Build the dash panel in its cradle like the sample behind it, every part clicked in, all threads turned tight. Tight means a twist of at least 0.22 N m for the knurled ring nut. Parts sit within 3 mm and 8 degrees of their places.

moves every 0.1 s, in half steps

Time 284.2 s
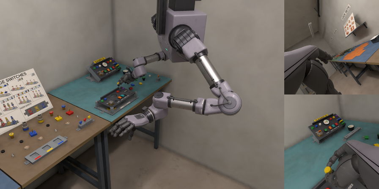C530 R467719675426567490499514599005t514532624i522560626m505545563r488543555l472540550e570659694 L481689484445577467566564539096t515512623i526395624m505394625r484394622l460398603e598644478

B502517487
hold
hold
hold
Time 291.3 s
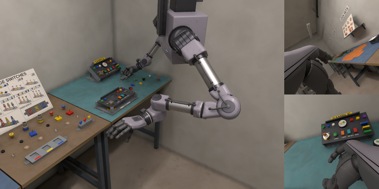C530 R472726720450565443430508571026t515518624i523575626m505544574r489540566l473537560e558627720 L479689482444577469567564537096t515512623i526395624m505394625r484394622l460398603e595644473

R492498571515480472500
R497498573516486470500
R500496577518488471500
R506498578518492471500
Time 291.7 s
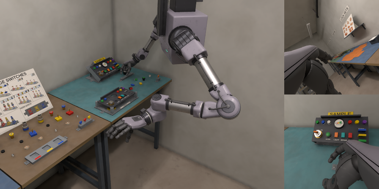C530 R473726736472580448425516565026t515518624i523575626m505544574r489540566l473537560e547618725 L479689482444577469567564537096t515512623i526395624m505394625r484394622l460398603e596644473

R512500574516496470500
R512500556513500477500
R507500538508502486500e500502500
R508502530507504490500e520516494
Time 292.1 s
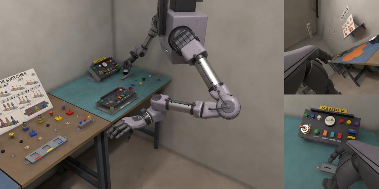C530 R475726747485588455428521566026t515518624i523575626m505544574r489540566l473537560e542614727 L479689482444577469567564537096t515512623i526395624m505394625r484394622l460398603e595644473

R509502528507504490500e515510496
R507500527509504491500e500502500
R508498530509504491500
R515496549511510485500
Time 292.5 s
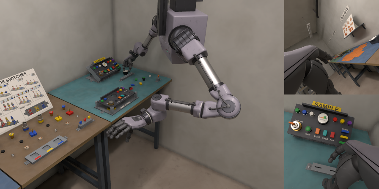C530 R478726754490592461432523570026t515518624i523575626m505544574r489540566l473537560e543614727 L479689482444577469567564537096t515512623i526395624m505394625r484394622l460398603e596644473

R525496571518516480500
R526494573523520480500
R530496569522524481500
R531498558522526486500
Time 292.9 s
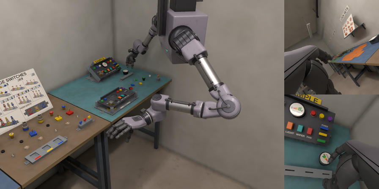C530 R484725770499597476448520583026t515518624i523575626m505544574r489540566l473537560e542614727 L479689482444577469567564537096t515512623i526395624m505394625r484394622l460398603e596644473

R529496548523526488500
R527498537524526491500
R526498530525526494500
R525498522524526500500
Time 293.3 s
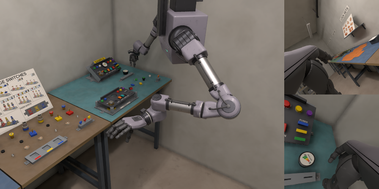C530 R489725778502600492464508593026t515518624i523575626m505544574r489540566l473537560e545616726 L479689482444577469567564537096t515512623i526395624m505394625r484394622l460398603e596644473

R520498518524524505500
R513498510515514505500
hold
hold
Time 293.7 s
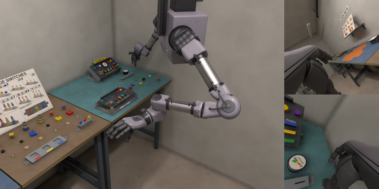C530 R492724781499600503475497597026t515518624i523575626m505544574r489540566l473537560e548618725 L479689482444577469567564537096t515512623i526395624m505394625r484394622l460398603e596644473

hold
hold
B497507500
B493521500
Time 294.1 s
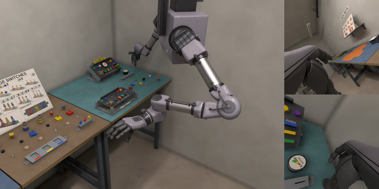C530 R493723780499600503475497597026t515518624i523575626m505544574r489540566l473537560e548618724 L480690481444577469567564537096t515512623i526395624m505394625r484394622l460398603e596644472

B488535499
B485546499
B483552499
B482554498
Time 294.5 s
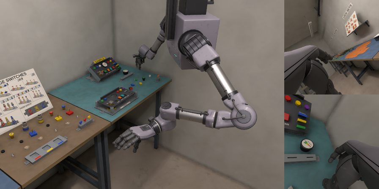C530 R504724761499600503475497597026t515518624i523575626m505544574r489540566l473537560e557618707 L490689461444577469567564537096t515512623i526395624m505394625r484394622l460398603e605644455

B483551498
B485543499
B489532500
B494517500
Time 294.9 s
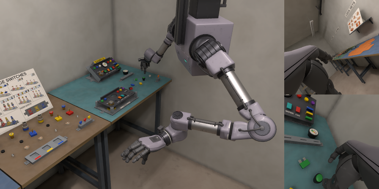C530 R513725744499600503475497597026t515518624i523575626m505544574r489540566l473537560e567618690 L498689445444577469567564537096t515512623i526395624m505394625r484394622l460398603e614644437

hold
hold
hold
hold
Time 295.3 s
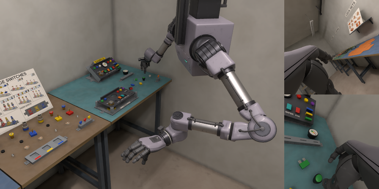C530 R513724745499600503475497597026t515518624i523575626m505544574r489540566l473537560e568618689 L498689445444577469567564537096t515512623i526395624m505394625r484394622l460398603e614644436

R501502498
hold
hold
R503516499
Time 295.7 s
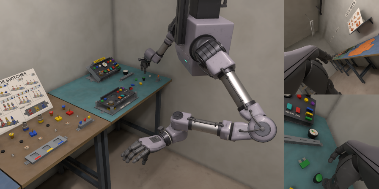C530 R513724745499600503475497597026t515518624i523575626m505544574r489540566l473537560e568618688 L498689445444577469567564537096t515512623i526395624m505394625r484394622l460398603e614644436

R503532497
R505538494
R502534495500502500500
R501518498
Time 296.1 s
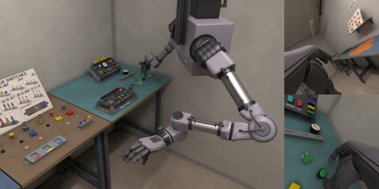C530 R514732744499600502476497597026t515518624i523575626m505544574r489540566l473537560e572631683 L498689445444577469567564537096t515512623i526395624m505394625r484394622l460398603e614644436

R500506500
hold
hold
R499512502
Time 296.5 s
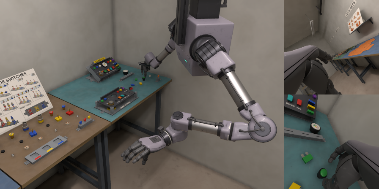C530 R514732744499600503476497597026t515518624i523575626m505544574r489540566l473537560e572632683 L498689445444577469567564537096t515512623i526395624m505394625r484394622l460398603e614644436

R499524502501500503500
R500530500
R500528500t500503500i500497500
R500520500t500506500i499494500
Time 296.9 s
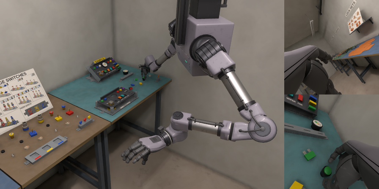C530 R513738744498600503476497597024t515520624i523573626m505544574r489540566l473537560e572641678 L498689445444577469567564537096t515512623i526395624m505394625r484394622l460398603e614644436

R500514500i499494500
Rt500504500i499494500
Rt500504500
R500500500i500495499r500500499l500500499
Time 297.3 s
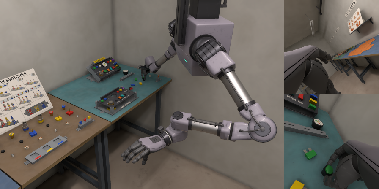C530 R513740744498600503476496597014t515525624i522566626m505544574r489540566l473537560e571643676 L498689445444577469567564537096t515512623i526395624m505394625r484394622l460398603e614644436

Rt501500500i500497500r500500499l500501500
Rt500502500i499495500
Rt501506499i500495499m500500499
Rt501513497i499489496m500500497r500500498l500500497
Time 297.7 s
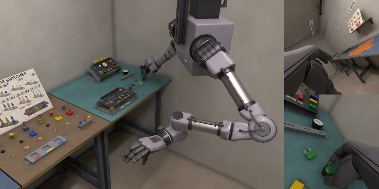C530 R513740744498600503476496597012t515526624i522564626m505544574r489540565l473538560e571643676 L498689445444577469567564537096t515512623i526395624m505394625r484394622l460398603e614644436

Rt502518495i499484494r500500497
Ri499485494m500500497r500500497
Rt503518495i499484494m500500497r500500497l500500498
Rm500500497r500500497l500500498
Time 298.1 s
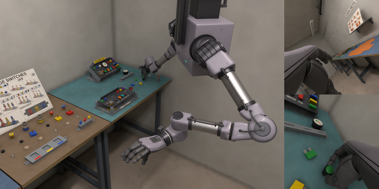C530 R513740744498600503476496597010t513528624i522563625m505544570r489540561l473538556e571643676 L498689445444577469567564537096t515512623i526395624m505394625r484394622l460398603e614644436

Rm500500497l500500498
Rm500500497r500501497l500500498
hold
R500496500m500500497r500501497l500501498
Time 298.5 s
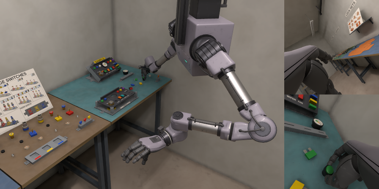C530 R513740744498600503476496597010t513528624i522563625m505544566r488541558l473538554e571643676 L498689445444577469567564537096t515512623i526395624m505394625r484394622l460398603e614644436

R500492500
R500486500
R500484500t505517495m500501498r500501499l500501498
R500478500
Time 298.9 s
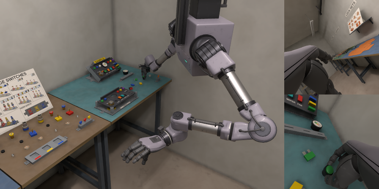C530 R513737744498600503476496597011t514528624i522563625m505544563r488542556l472539552e572640678 L498689445444577469567564537096t515512623i526395624m505394625r484394622l460398603e614644436

R500468500
R493460506502492495500
R482456510508482488500
R471456506509474484500
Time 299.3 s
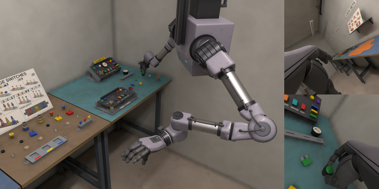C530 R511728745503600507468494594011t514528624i522563625m505545563r488542556l472540551e571629684 L498689445444577469567564537096t515512623i526395624m505394625r484394622l460398603e614644436

R464462501511470481500
R459468492513468482500
R456474482510468483500
R450476470509468484500
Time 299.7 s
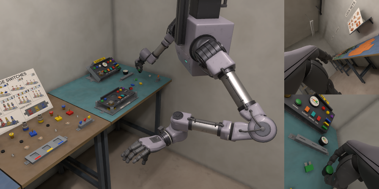C530 R503721743514598517445493583011t514528624i522563625m505545563r488542556l472540551e567622687 L498689445444577469567564537096t515512623i526395624m505394625r484394622l460398603e614644436

R442478458507466485500
R437480445505466489500
R431484433503468493500
R432488423499472497500
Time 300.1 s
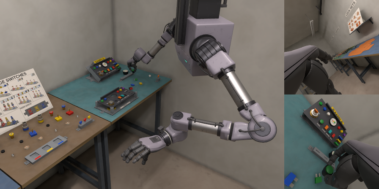C530 R489717731515596525426494567011t514528624i522563625m505545563r488542556l472540551e563620688 L498689445444577469567564537096t515512623i526395624m505394625r484394622l460398603e615644436

R438492414495474502500
R443494408492474503500
R451496405491476505500
R460496400491476505500
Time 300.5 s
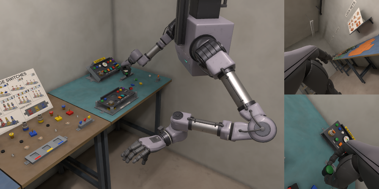C530 R477716710509597522415495553011t514528624i522563625m505545563r488542556l472540551e563624687 L498689445444577469567564537096t515512623i526395624m505394625r484394622l460398603e615644436

R469496395492476503500
R476498394489478504500
R480498394489480506500
R482498395488482508500
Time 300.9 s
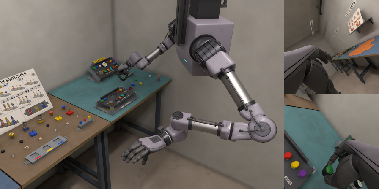C530 R472715687502599517408496538011t514528624i522563625m505545563r488542556l472540551e566632683 L498689445444577469567564537096t515512623i526395624m505394625r484394622l460398603e615644436

R483500393487486509500
R483502393484490510500
R482504395484492510500
R479506396484494510500
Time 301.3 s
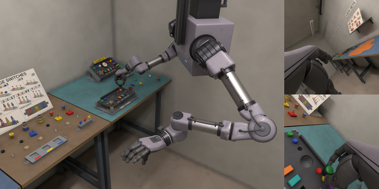C530 R468715664494600506406492532011t514528624i522563625m505545563r488542556l472540551e572649672 L498689445444577469567564537096t515512623i526395624m505394625r484394622l460398603e615644436

R479510398485496509500
R478518400489496506500
R479526402496494500500
R485536418500492496500
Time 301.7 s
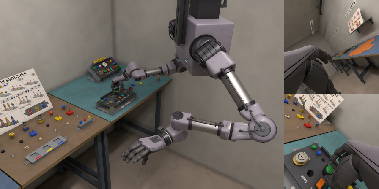C530 R464719645491600500405491530011t514528624i522563625m505545563r488542556l472540551e573669648 L498689445444577469567564537096t515512623i526395624m505394625r484394622l460398603e615644436

R492540446502494490500
R497534472502496490500
R498518490
R500504500
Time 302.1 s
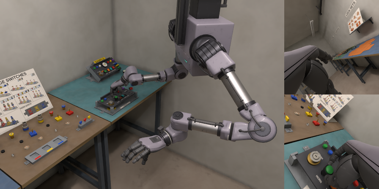C530 R463726637496600501404496526011t514528624i522563625m505545563r488542556l472540551e570675636 L498689445444577469567564537096t515512623i526395624m505394625r484394622l460398603e615644436

hold
hold
R499502502498500499500
R497504503496500498500
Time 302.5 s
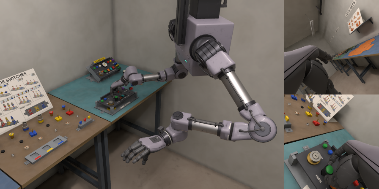C530 R463726637497600500404497526011t514528624i522563625m505545563r488542556l472540551e570675636 L498689445444577469567564537096t515512623i526395624m505394625r484394622l460398603e614644436

R497504503
R499506502
R500508500
R500508500
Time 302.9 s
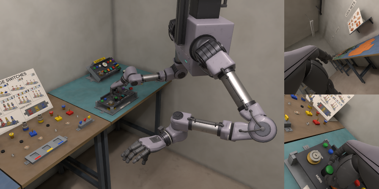C530 R462727637497600499404497526011t514528624i522563625m505545563r488542556l472540551e569675636 L498689445444577469567564537096t515512623i526395624m505394625r484394622l460398603e614644436

R500506500
R500506500
hold
R500502500
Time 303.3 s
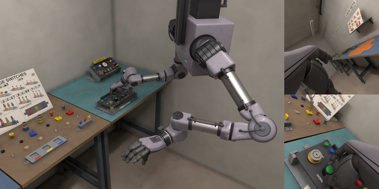C530 R462728637497600499404497526011t514528624i522563625m505545563r488542556l472540551e569675636 L498689445444577469567564537096t515512623i526395624m505394625r484394622l460398603e614644436

hold
hold
hold
Rt505518495r500501500l500501500
R500506500
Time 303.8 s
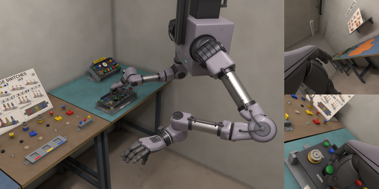C530 R462728637497600499404497526011t514528624i522563625m505545563r488542556l472540551e569675636 L498689445444577469567564537096t515512623i526395624m505394625r484394622l460398603e614644436

R500510500
R500508500
R500504500t503513497i499488496
Rt501505499i500496499
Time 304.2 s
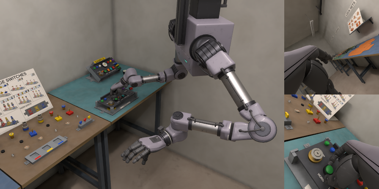C530 R462730637497600499404497526011t515527624i522563625m505545563r488543556l472541551e569675635 L498689445444577469567564537096t515512623i526395624m505394625r484394622l460398603e614644436

Rt500499500i500501500
hold
Rt500499500
Rt500499500i500500499
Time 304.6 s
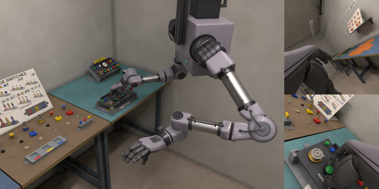C530 R462730637497600499404497526014t515526624i522565626m505545563r488543556l472541551e569675635 L498689445444577469567564537096t515512623i526395624m505394625r484394622l460398603e614644436

Rt500497500i500503500
Rt501493500i501508500m500499503r500499503l500499502
Rm500499507r500498506l501498505
Rt500496500m500498507r500497507l501497505
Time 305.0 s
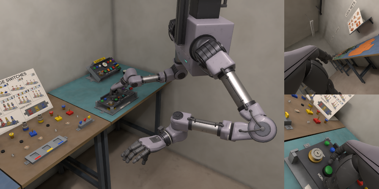C530 R462730637497600499404497526022t515520624i523571625m505544566r488542559l472539553e569675635 L498689445444577469567564537096t515512623i526395624m505394625r484394622l460398603e614644436

Rt500499500i500501500m500500506r500498506l500498506
Rm500500505r500499504
hold
Rt500501500l500500501
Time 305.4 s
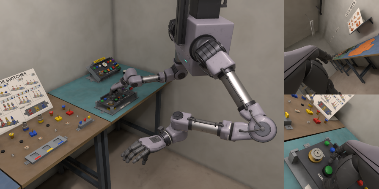C530 R462730637497600499404497526023t515519624i523572625m505543574r489540565l473537559e569675635 L498689445444577469567564537096t515512623i526395624m505394625r484394622l460398603e614644436

Rr500500501
hold
R500494500
R500486500
R500484500
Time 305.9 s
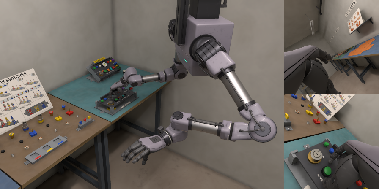C530 R462728637497600499404497527023t515520624i523572625m505543574r489540566l473537559e569675636 L498689445444577469567564537096t515512623i526395624m505394625r484394622l460398603e614644436

R501484503503500499500i500501500
R504478511510494498500
R508472521521486497500
R515474533528482497500
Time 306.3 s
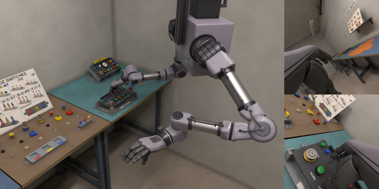C530 R463724640498600507402497522023t515520624i523573625m505543574r489540566l473537559e569674638 L498689445444577469567564537096t515512623i526395624m505394625r484394622l460398603e614644436

R521482545529480498500
R527490561530480501500
R532492574530478503500
R535496582530480503500
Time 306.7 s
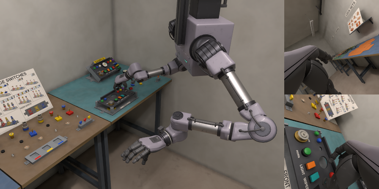C530 R470720656494595531400493503023t515520624i523573625m505543574r489540566l473537559e576667650 L498689445444577469567564537096t515512623i526395624m505394625r484394622l460398603e614644436

R537498587531480505500
R539500588530480507500
R541502589530480507500
R540504591529480509500
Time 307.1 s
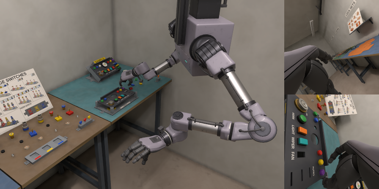C530 R478720676484585550402489486023t515520624i523573625m505543574r489540566l473537559e582650668 L498689445444577469567564537096t515512623i526395624m505394625r484394622l460398603e614643436

R537508587528480511500
R535512582528480511500
R533518572527480512500
R528522559526480514500
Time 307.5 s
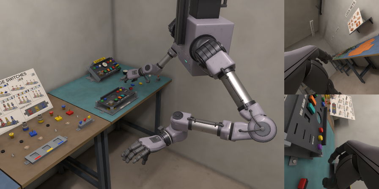C530 R484723693468571563406486469023t515520624i523573625m505543574r489540566l473537559e580636679 L498689445444577469567564537096t515512623i526395624m505394625r484394622l460398603e614644436

R523528546525480513500
R518534532520482514500
R512538521515486511500
R507526510508492506500
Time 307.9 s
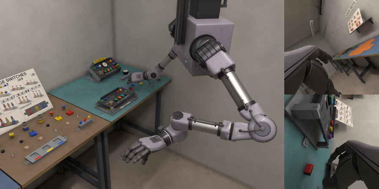C530 R488730700455558568412483456023t515520624i523573625m505543574r489540566l473537559e578640677 L498689445444577469567564537096t515512623i526395624m505394625r484394622l460398603e614644436

R502510501
hold
hold
hold
hold
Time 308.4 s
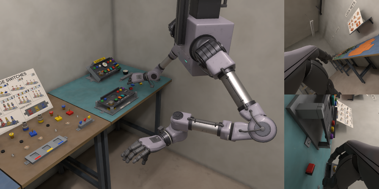C530 R488730700454557568412483456023t515520624i523573625m505543574r489540566l473537559e578641676 L498689445444577469567564537096t515512623i526395624m505394625r484394622l460398603e614644436

R500522500500498500500
R501542498
R500548496
R501544498t500501500i500499500
